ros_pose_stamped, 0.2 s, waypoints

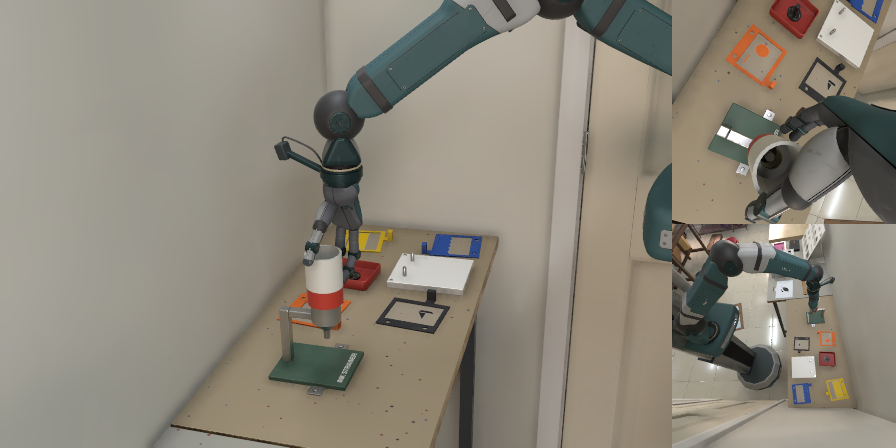R 572 359 186, 1 60 -80, -1 -80 -60, 87, tips 15 -5 124, 24 98 126, 6 98 125. Camera -66 1324 743, 50 -78 -39, -85 -52 -4
pose: {position: {x: 0.5722, y: 0.3593, z: 0.1861}, orientation: {x: -0.949, y: 0.008, z: -0.001, w: 0.316}}
gripper: {position: 0.0874}
thumb: {thumb_x: 0.0151, thumb_y: -0.0046, thumb_z: 0.1242}
index: {index_x: 0.0237, index_y: 0.0979, index_z: 0.1257}
middle: {middle_x: 0.0064, middle_y: 0.0978, middle_z: 0.1250}

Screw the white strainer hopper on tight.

pose: {position: {x: 0.5755, y: 0.3605, z: 0.1869}, orientation: {x: -0.873, y: -0.371, z: 0.122, w: 0.291}}
gripper: {position: 0.0873}
thumb: {thumb_x: 0.0148, thumb_y: -0.0043, thumb_z: 0.1242}
index: {index_x: 0.0236, index_y: 0.0966, index_z: 0.1257}
middle: {middle_x: 0.0064, middle_y: 0.0980, middle_z: 0.1250}
